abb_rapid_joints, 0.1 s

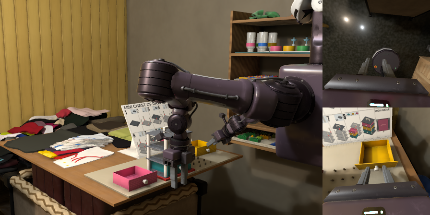R joints 56 54 -71 75 -22 -26 -91, 718 -368 77, 77 -6 -63, -8 -100 0, 36. L joints 108 51 -118 119 -73 4 -25, 411 214 116, 0 0 -100, 0 -100 0, 36. Torso joints 786. Base. Camera -321 1008 554, 71 -69 -17, -70 -72 0
T_ROB_R: MoveAbsJ [56.0,54.3,-70.8,75.3,-21.9,-25.7,-90.6], vmax, fine, tool0;
T_ROB_R: g_MoveTo 36.0;
T_ROB_L: MoveAbsJ [108.4,51.3,-117.5,118.6,-73.3,3.8,-25.1], vmax, fine, tool0;
T_ROB_L: g_MoveTo 36.4;
Set_torso [786.3];
Set_base [0.0,0.0,0.0];

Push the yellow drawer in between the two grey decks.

T_ROB_R: MoveAbsJ [55.3,52.1,-71.6,71.5,-19.6,-24.2,-92.0], vmax, fine, tool0;
T_ROB_L: MoveAbsJ [108.4,51.3,-117.5,118.5,-73.3,3.8,-25.1], vmax, fine, tool0;
Set_base [-0.1,0.0,0.0];
